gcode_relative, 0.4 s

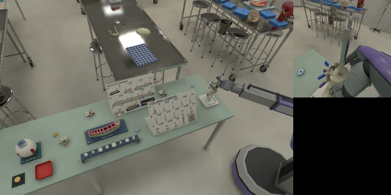R 807 16 224, 49 -10 -86, -21 -98 -1, 36, tips 15 8 123, 15 85 123, 7 33 78, -8 29 70, -18 31 60. Base. Camera 664 1315 1390, 36 -54 -76, -81 -59 3

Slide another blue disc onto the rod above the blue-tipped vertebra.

G91 G1 X-1.9 Y0.6 Z10.0 A0.0 B0.0 C0.0 S38.8
M100 (thumb) 0.1 1.0 0.0
M100 (middle) -0.7 2.0 3.3
M100 (ring) -0.4 1.2 2.5
M100 (little) -0.2 1.2 5.5
